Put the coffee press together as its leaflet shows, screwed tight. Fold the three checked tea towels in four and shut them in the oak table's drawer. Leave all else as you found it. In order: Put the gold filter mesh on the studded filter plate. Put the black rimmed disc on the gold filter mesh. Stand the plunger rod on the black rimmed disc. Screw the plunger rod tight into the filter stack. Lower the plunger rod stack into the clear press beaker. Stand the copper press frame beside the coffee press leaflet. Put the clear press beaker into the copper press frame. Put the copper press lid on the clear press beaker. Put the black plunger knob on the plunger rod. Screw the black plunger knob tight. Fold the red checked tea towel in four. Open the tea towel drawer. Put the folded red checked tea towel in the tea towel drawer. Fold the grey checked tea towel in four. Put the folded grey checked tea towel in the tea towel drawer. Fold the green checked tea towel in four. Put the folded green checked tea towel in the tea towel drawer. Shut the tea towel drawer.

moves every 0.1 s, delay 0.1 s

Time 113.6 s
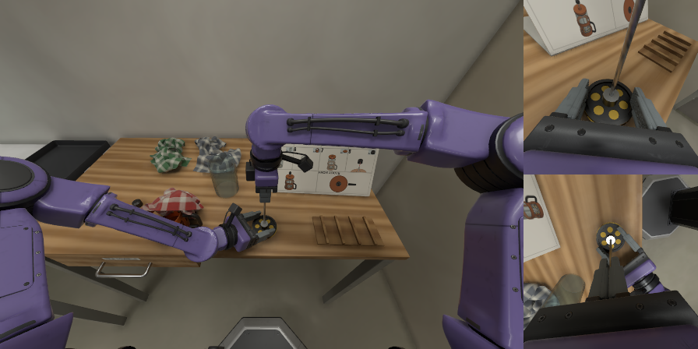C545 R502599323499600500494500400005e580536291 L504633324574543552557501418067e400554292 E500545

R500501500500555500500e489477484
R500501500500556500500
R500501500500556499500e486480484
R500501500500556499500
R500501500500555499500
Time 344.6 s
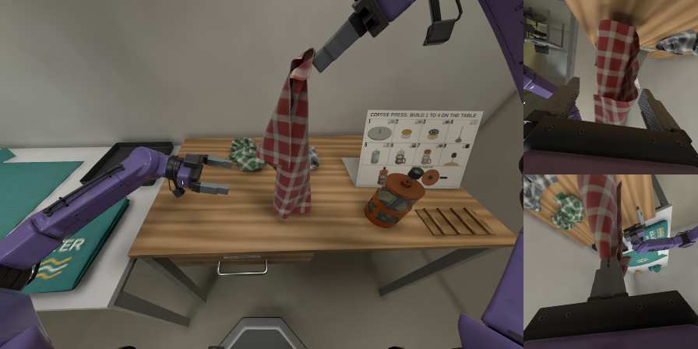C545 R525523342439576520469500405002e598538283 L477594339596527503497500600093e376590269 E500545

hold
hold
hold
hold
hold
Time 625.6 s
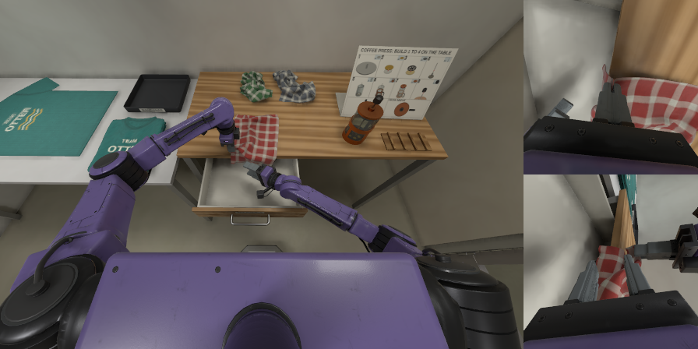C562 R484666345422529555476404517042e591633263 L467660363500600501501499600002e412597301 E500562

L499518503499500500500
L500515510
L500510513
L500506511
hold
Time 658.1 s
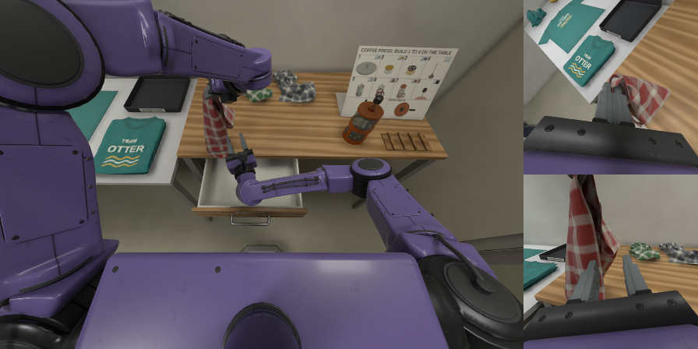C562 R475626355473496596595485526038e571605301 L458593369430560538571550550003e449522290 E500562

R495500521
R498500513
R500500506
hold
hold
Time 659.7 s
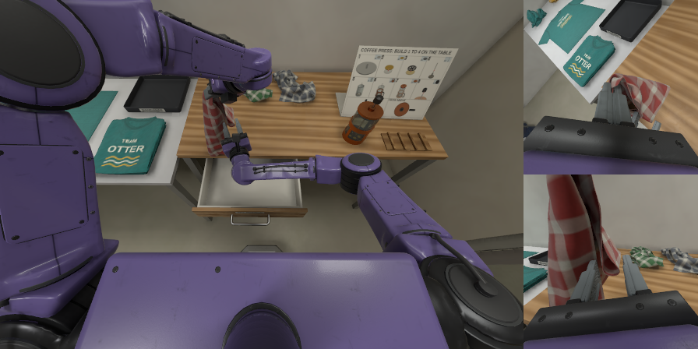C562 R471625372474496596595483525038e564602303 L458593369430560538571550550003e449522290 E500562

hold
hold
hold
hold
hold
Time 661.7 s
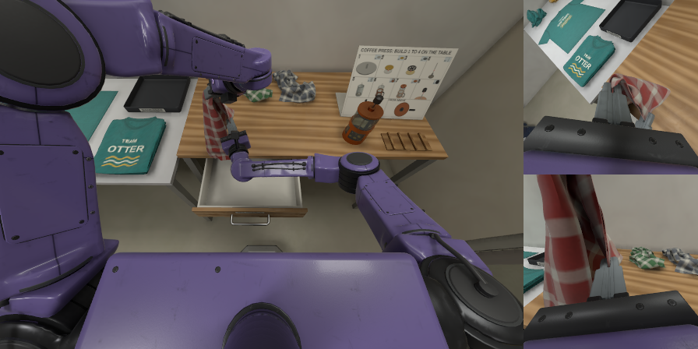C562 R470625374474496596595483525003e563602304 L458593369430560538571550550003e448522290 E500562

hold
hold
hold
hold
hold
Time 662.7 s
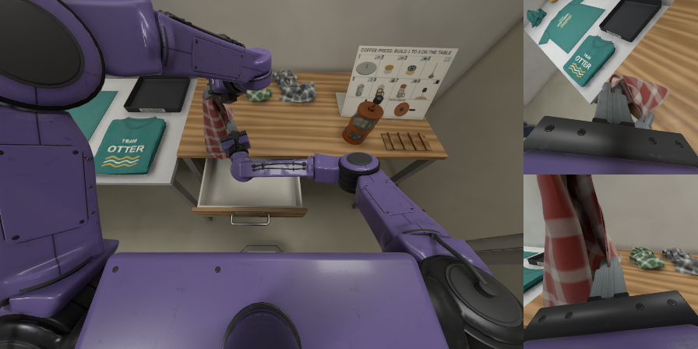C562 R470625373474496596595483525003e563602304 L458593369430560538571550550003e448522290 E500562

hold
hold
hold
hold
hold
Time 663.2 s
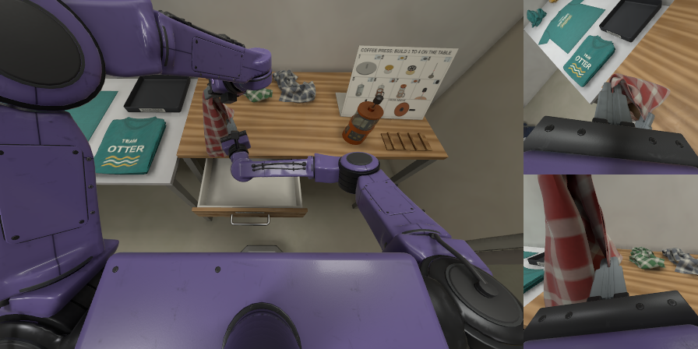C562 R470625373474496596595483525003e563602304 L458593369430560538571550550003e448522290 E500562

hold
hold
hold
hold
hold
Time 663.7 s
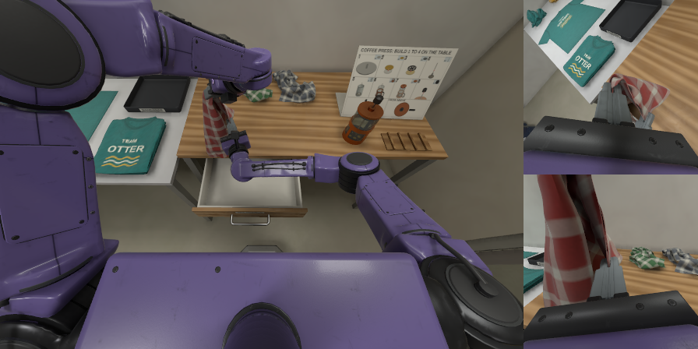C562 R470625373474496596595483525003e563602304 L458593369430560538571550550003e448522290 E500562

hold
hold
hold
hold
hold
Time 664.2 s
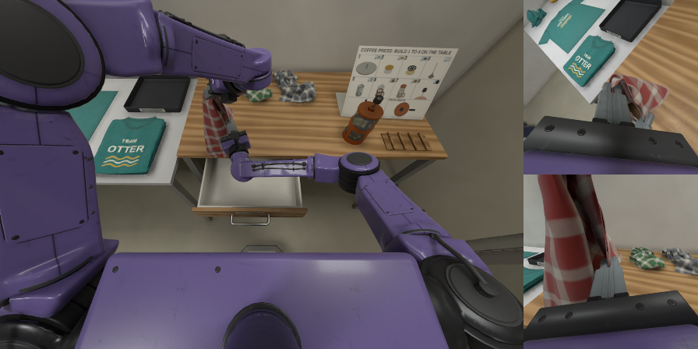C562 R470625373474496596595483525003e563602304 L458593369430560538571550550003e448522290 E500562

hold
hold
hold
R501501499 L500501500501501500500
R501501499499499500500 L500500499501503500500
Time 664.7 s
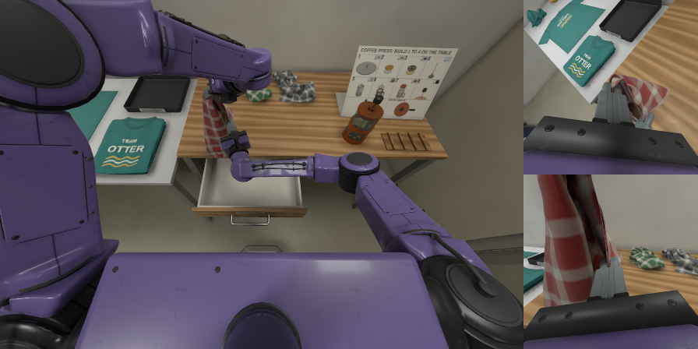C562 R470625373474496596595483525003e563602304 L458593369430560538571550550003e448522290 E500562

R502501499 L500500499500505500500
R502500499498498501500e507502499 L500500498500506500500
R503500498498498501500 L500501499500507500500
R504500498497497501500 L501501498500509500500
R505499499497497501500 L501500498500511500500
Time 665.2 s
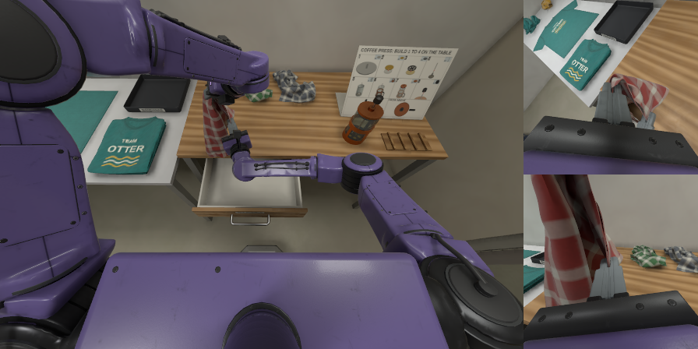C562 R471625373472498596595485528003e565602303 L458593369434560544575550544003e446520289 E500562

R505498498497496501500 L501500498500513500500
R505499498496496501500 L500500498500515500500
R505499497496495501500 L500500498500516500500e483489489
R506499498495495501500 L500500497500517500500
R507499497495495502500 L501500497500519500500
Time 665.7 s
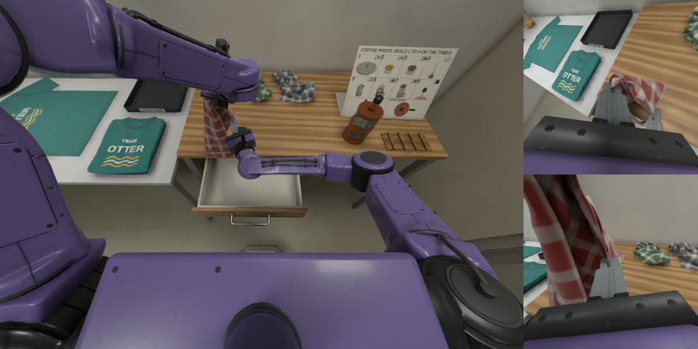C562 R473624372466503594593488534003e570601304 L458593368444560557582550528003e439517286 E500562

R508499497495494502500 L502500497500520500500
R508499496494494502500 L502500496500521500500
R508498496494494501500 L502500496500522500500
R508498496494494501500 L502501496500523500500
R508498496494494502500 L503501496500523500500
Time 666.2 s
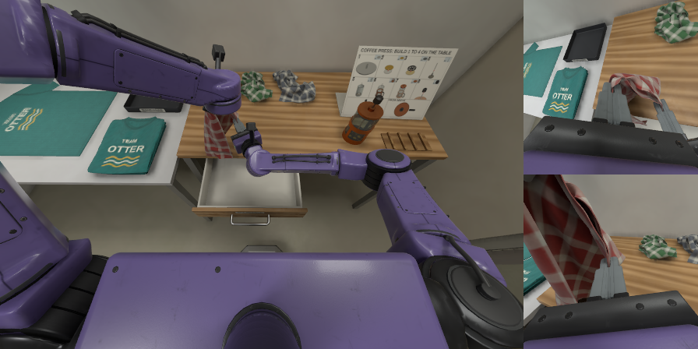C562 R476623371458510590590493542003e578598303 L458593366464560572586550502003e429513280 E500562

R509498496494493502500 L503501495500523500500
R509497496494493502500 L503501495500523499500
R510497496494493500500 L503501495500522499500
R509498495494493499500 L503501495500520499500
R509498495495493498500 L502501495499517499500
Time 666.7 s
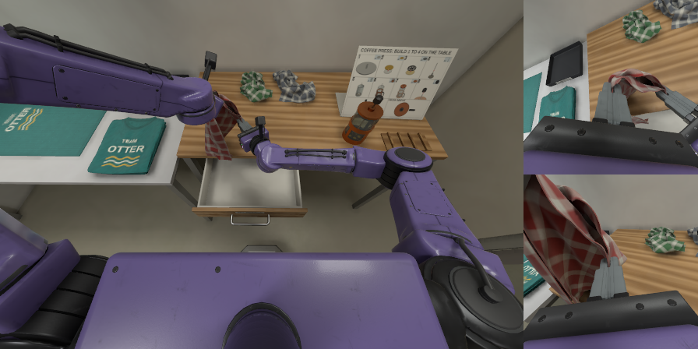C562 R480622369449517585586499551003e586595302 L460593364490560579582550473003e414514275 E500562

R510498495496494498500 L501501495499514499500
R511497495496494497500 L502502496499513499500
R511496494496494497500 L502501496499512499500
R511496494496493496500 L502502496499512499500
R511497494497493497500 L502502495499512499500
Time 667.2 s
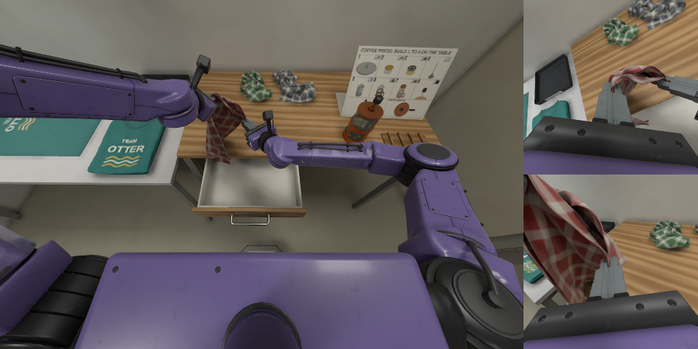C562 R485620367443524579581499559003e594589300 L461593362507561579576548456003e404517271 E500562

R511497494497493496500 L502503495499512499500
R510497494497493497500 L502503495499512499500
R511496494496494496500 L502503495499512499500e489504492
R511497494496494497500 L502502495499513499500
R511496493496494496500 L502503495499513499500
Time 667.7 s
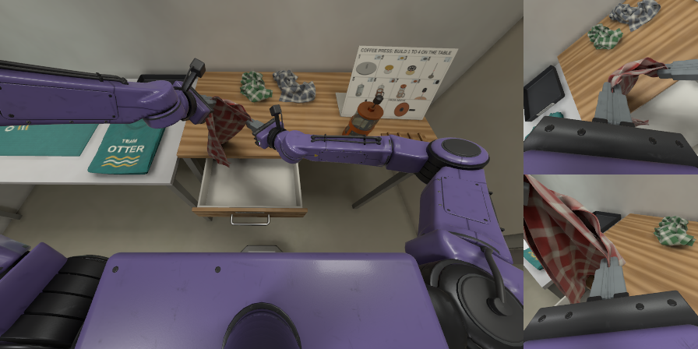C562 R489618364437531571574498567003e600582298 L462594360522562576567547442003e397520268 E500562

R511496494496493497500 L502503495499513499500
R511496493496493496500 L502503496499512499500
R511497494496493496500 L502503495499512499500
R510497493497494496500 L502503495499512499500
R510497494496494497500 L502503494499512499500
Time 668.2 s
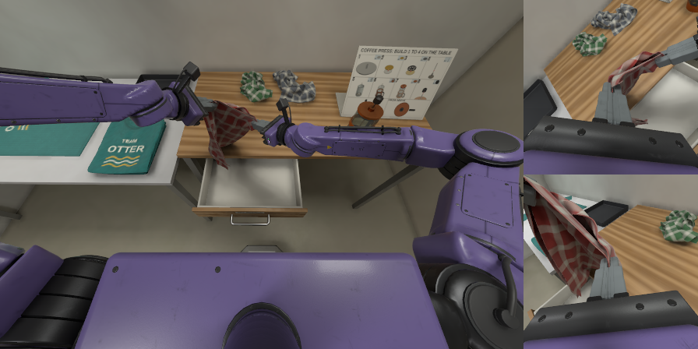C562 R494616361432538563568498574003e605573296 L462595358537562569556545430003e395520265 E500562

R510497493496494497500 L502503495499512499500
R510497494496494497500 L502503495499512499500e540472495
R510497493496493496500 L501503495499512499500e538477497
R510497494496493496500 L501503493499512500500e528485499
R507497494496493496500 L500504493499512500500e520491501
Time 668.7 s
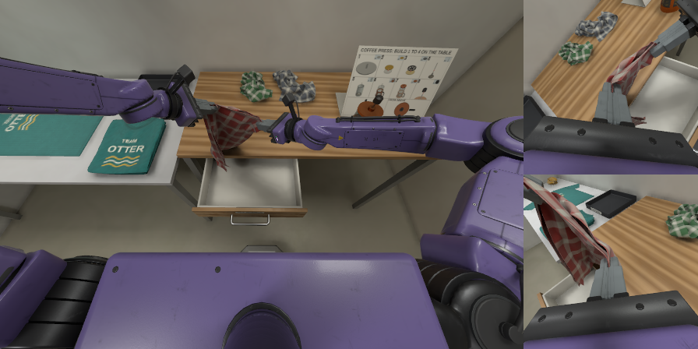C562 R498614358429544554560499580003e607563293 L463596356549562561543543421003e406511263 E500562

R506497494497494496500 L500503493499512499500
R506498494498494496500 L500504494499511499500
R507498494499494495500 L501503494498509499500
R507498495500495494500 L501504494498506500500
R507498495501495493500 L501504493497505500500
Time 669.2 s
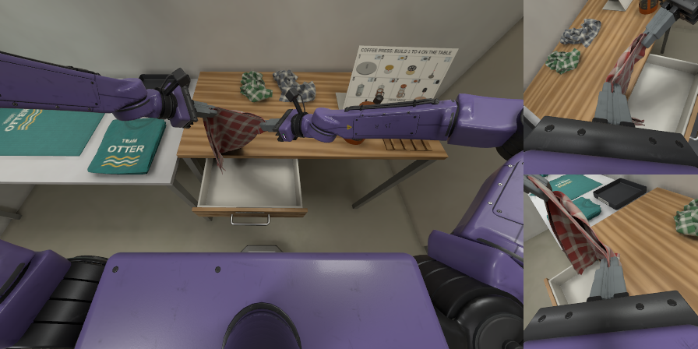C562 R501613356427550546553498585003e606549291 L464597353559563551530541414003e412509263 E500562

R506498494502495493500 L500504493497504500500
R506498494502495492500 L500503493497504500500
R506498494502495492500 L500503494498504500500
R506498494502495492500 L500504494498504500500
R506498493501495493500 L500504494498504500500
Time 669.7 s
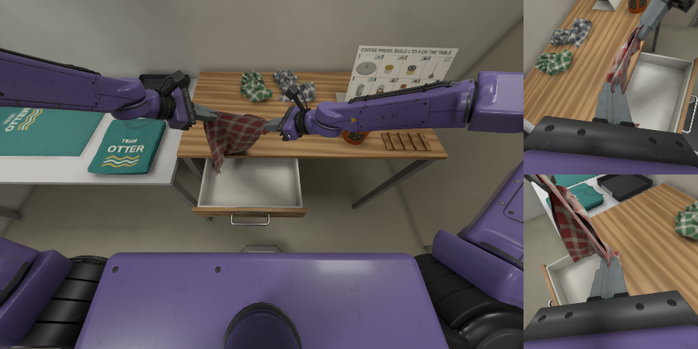C562 R504611353430557542546490588003e600536288 L464598351562565545525538411003e414508264 E500562

R506499493501496493500 L500504493497504500500
R506498492502495493500 L500504493497503500500
R505499492502495493500 L500504493497503500500
R505498492502495493500 L500504493498503500500
R505498492502495492500 L500503493498504500500
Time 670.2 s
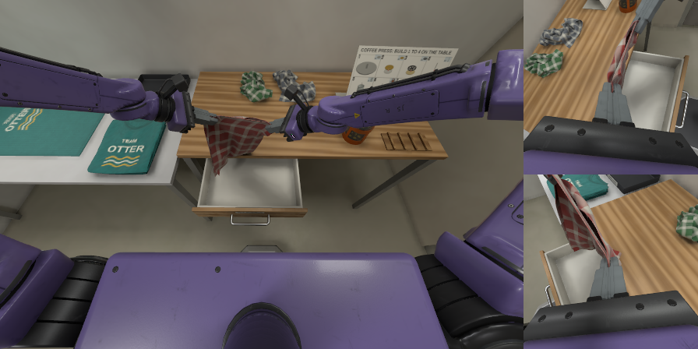C562 R506610350433563539538484591003e594526284 L465599348564566539520534408003e415508265 E500562

R504498492502495492500 L500504493498504500500
R504498492502495492500 L500504493497504500500
R504499491501496493500 L501504493497504500500
R504499491502496493500 L501503493497504501500
R504499491502495493500 L501504493497504501500
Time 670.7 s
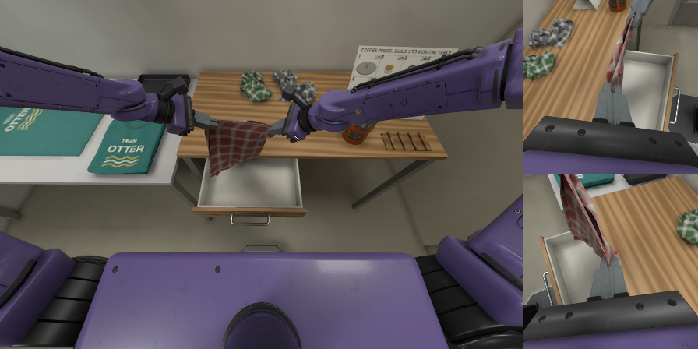C562 R508609347437569536529478593003e587518280 L465601345567567532514531406003e416508266 E500562

R503499491502495493500 L501504493
R503499491502495493500 L500505493498503500500
R502499491502495493500 L500504492498503500500
R502499491502495493500 L500504492497504500500
R503499491501495493500 L500504493497504500500
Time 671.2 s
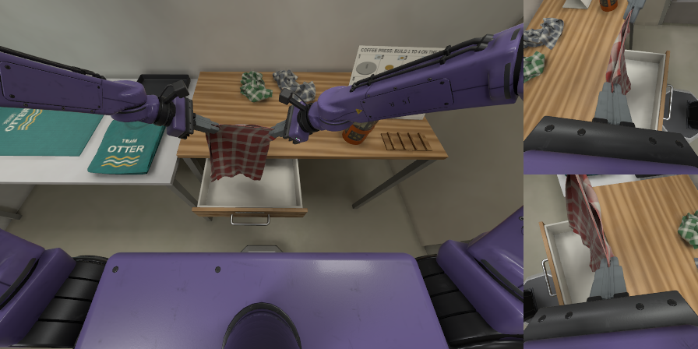C562 R509608343442574534520472594003e581513276 L466602342568568527510528404003e416508266 E500562

R503499491501496493500 L500504493497504500500
R503499492501496493500 L500504493498503500500
R502500492502496494500 L500504493498503500500
R501500492502496494500 L500504494498503500500
R501500492502496495500 L500504494498503501500
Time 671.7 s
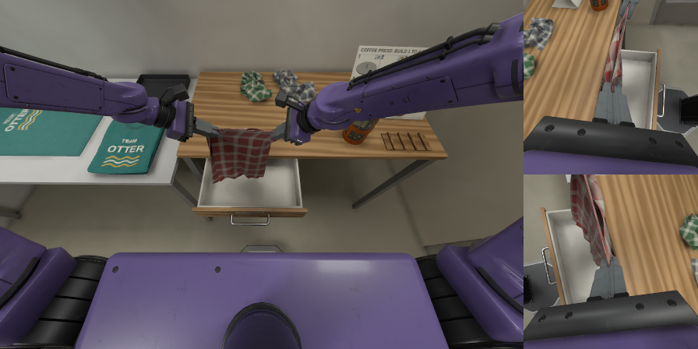C562 R510607340447579532511469594003e574508271 L466604339569569521505524403003e416509267 E500562

R501499493501496495500 L500503495498502501500
R501500494501496496500 L499503495498502501500
R501500494501497496500 L499503496499502500500
R501501495501498496500 L499503496499502500500
R500500496501498496500e488495493 L499503496
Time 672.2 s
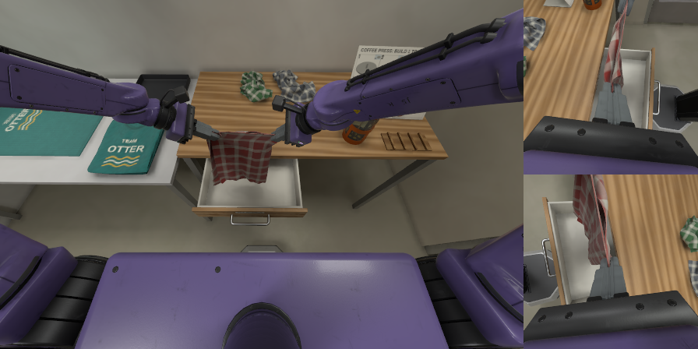C562 R510607337451581532505466594003e570506267 L466605337570570516501522402003e417509268 E500562

R500500496e490496494 L499502497499501500500
R500500497500498498500 L499502497
L499502499499501501500
R501501499
hold
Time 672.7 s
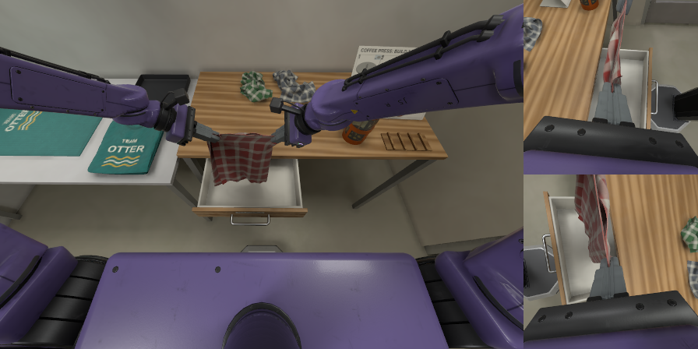C562 R510606336453583531502466594003e566504265 L467605336570570515500521402003e416509268 E500562

hold
hold
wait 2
L499501499
hold
hold
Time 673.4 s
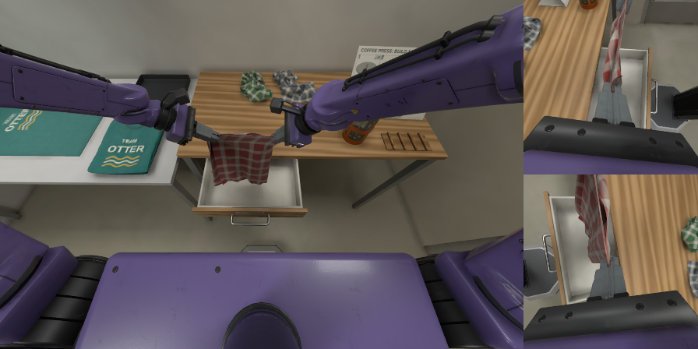C562 R510607336453583531502466594003e566504265 L467606336570570514499520402003e417509268 E500562

R500501499
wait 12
R500501499 L499502499
R501503498 L499503498
R501505495500499499500 L499504496
R502507492 L500506493
R502508490499500499500 L500508491e501499498
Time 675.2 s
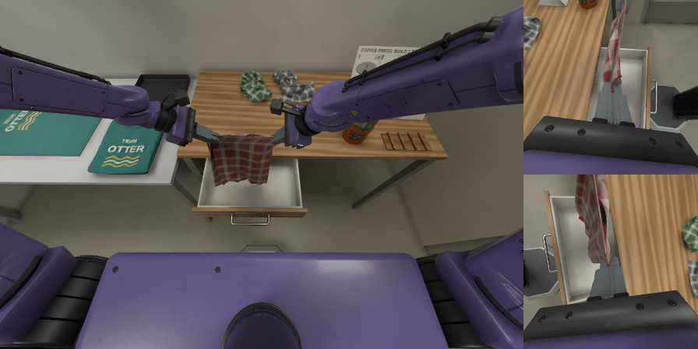C562 R510607335453583531501466594003e566504265 L467606335570570514499520402003e416509268 E500562

R502510488 L500510489
R502511486498500499500 L499512487500500501500
R503513485 L500513486
R503513484498499499500 L500513485500500502500
R503513484 L500513485
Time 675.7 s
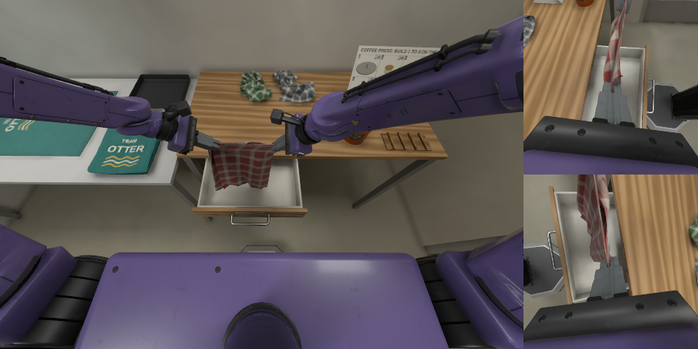C562 R511611330454584529501467595003e567505265 L467610330570570514499521402003e415509268 E500562

R503513485498500499500 L499512486
R503512486 L499512487
R503511487498500499500 L499510489
R503509489 L499509490
R503507492 L498507493
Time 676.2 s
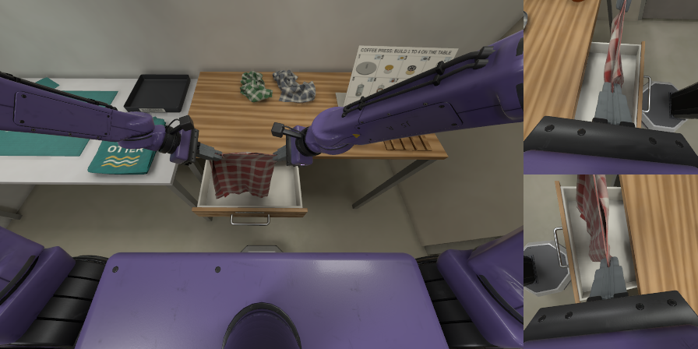C562 R512616324454585528501469595003e570505266 L468615324569571514499521402003e413510267 E500562

R502505495 L498505495
R502504497
L498502499500499502500
hold
hold
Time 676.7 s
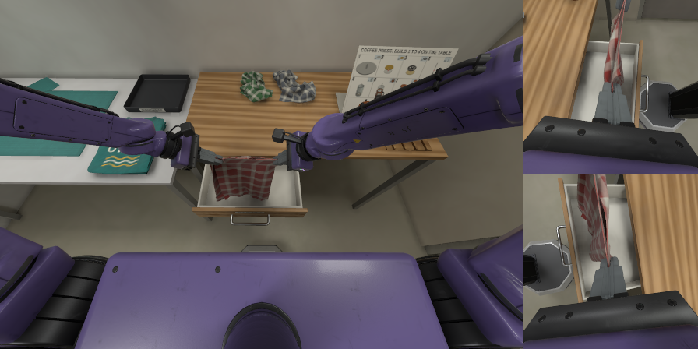C562 R512618322454585527501470595003e571506267 L468616322569571514499521402003e412510267 E500562

hold
hold
R501503501 L497503502
R502506502499500499500 L497506504
R502512505 L497511507
R503516509 L497515511501500501500
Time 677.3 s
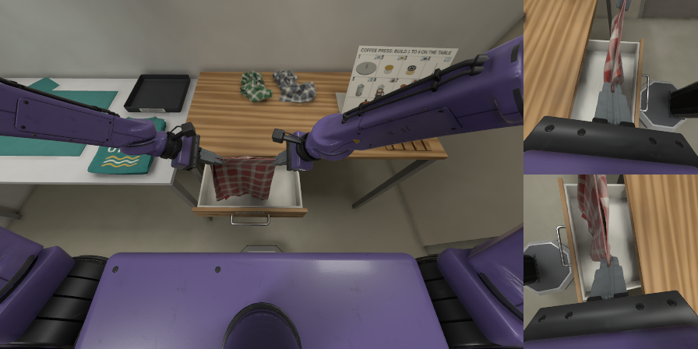C562 R512618323455585527501470595003e571506268 L468617322569571514499521402003e412511268 E500562

R503520513499500499500 L497518515500500501500
R503521516 L497520518
R502521518498500499500 L497520519498499501500
R502520519 L497520520
R502519520498500499500 L497519521498499501500
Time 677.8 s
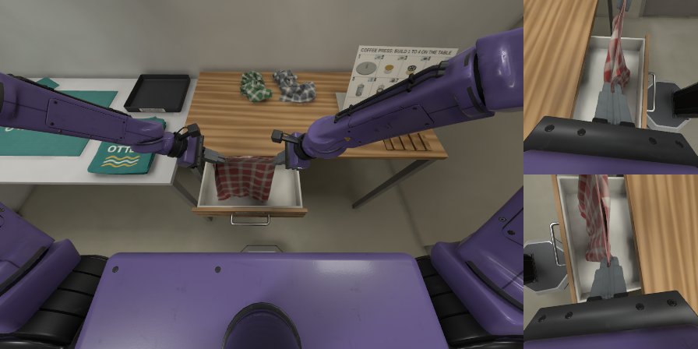C562 R512625328455586525500472596003e571511277 L468624328569571514499520402003e411516277 E500562

R502519520498500499500 L497519522
R502519520 L497519521498500502500e511514522
R502520520498500500500 L497520521e511515521
R502520519498500500500 L498520520498500501500e511516521
R503521519497501500500 L498520520498499501500
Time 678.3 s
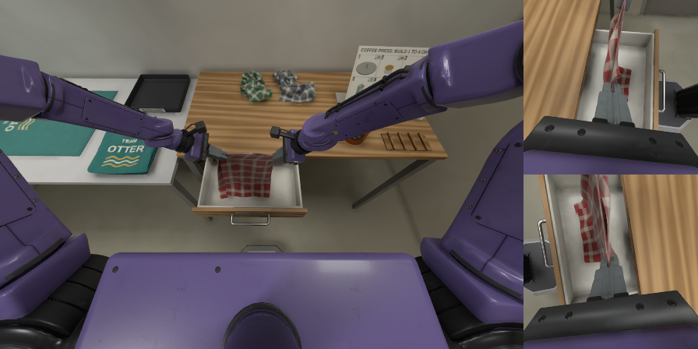C562 R512633337455587522500475597003e569518286 L468632337568572511498517401003e414523287 E500562

R502520519 L497520520498499501500
R502521519497500499500 L497520520498499501500
R502520519 L497520520498500501500
R502521519497500499500 L497520520497500501500
R502521519 L497521520
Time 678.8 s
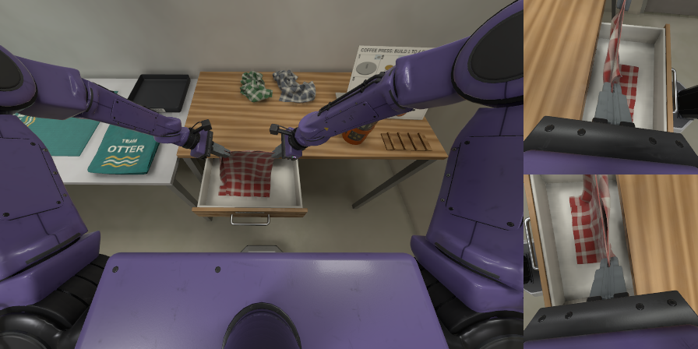C562 R512641345455587519500479598003e566526294 L468640345569572509499513401003e417531295 E500562

R502521519497501500500 L497521520498499501500
R502521519 L497521519498499501500
R502521518498500500500 L497520519498499501500
R502520517498500499500 L497519518498499501500
R503518515498500499500 L497517517498499501500
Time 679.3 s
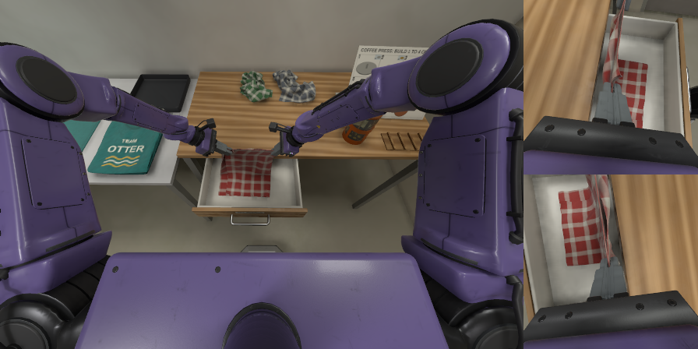C562 R512650353455588516501482598003e562535300 L468649353569572506499510400003e421541302 E500562

R502514512 L497513513
R502510508499500500500 L497510509499500501500
R502506504
hold
hold
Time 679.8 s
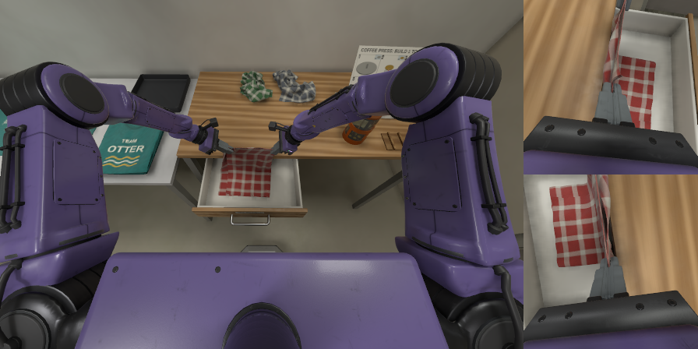C562 R512655358455588514500484599003e560541303 L468654358569573504498508400003e423548305 E500562

L497501501500499501500
hold
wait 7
R502504499 L497503500
R502506498 L496505499
R500511497500501499500 L494510498
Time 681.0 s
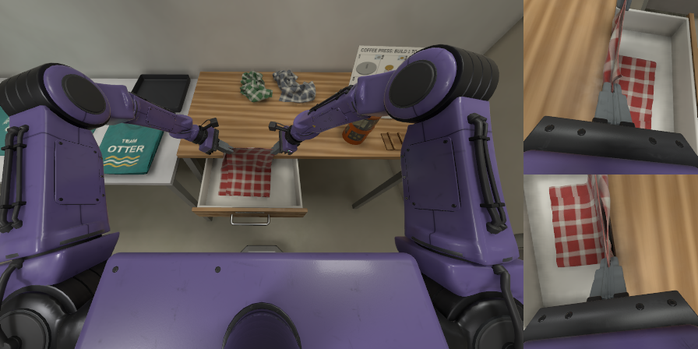C562 R512656358455588514500484599003e560541304 L468655359568573505499507400003e423548305 E500562

R499514496 L493513497499499501500
R499517493 L492516494499499502500
R499518491 L492517492
R499517488499501498500 L493517489500499503500
R499516486 L493516487500499504500
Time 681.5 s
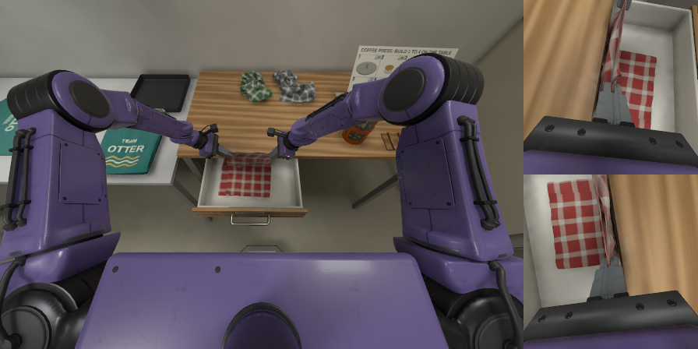C562 R511661356455588514501484599003e560544305 L467660356568573504499507400003e422551306 E500562

R499516484500500497500 L492515485
R498515483500500498500 L491515484500500504500
R498516483500500498500 L492515484
R498516484500501498500 L492515485500500504500
R499516484 L493516485500499504500
